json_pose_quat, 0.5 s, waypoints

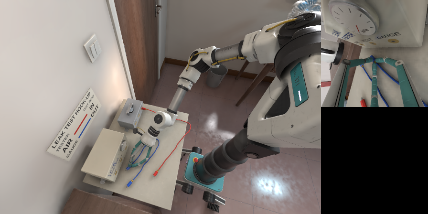R 466 215 14, 29 78 -56, -20 -52 -83, 8, tips 0 -13 200, 8 5 200, -8 4 200. Camera 272 318 828, 19 -51 -84, -93 -36 1
{"arm": {"position": [0.466, 0.215, 0.014], "rotation": [0.462, -0.869, 0.157, -0.082], "gripper": 0.008, "thumb": [0.000, -0.013, 0.200], "index": [0.008, 0.005, 0.200], "middle": [-0.008, 0.004, 0.200]}}

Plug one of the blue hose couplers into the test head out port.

{"arm": {"position": [0.468, 0.203, 0.058], "rotation": [0.457, -0.860, 0.202, -0.105], "index": [-0.008, 0.004, 0.195], "middle": [0.008, 0.003, 0.195]}}
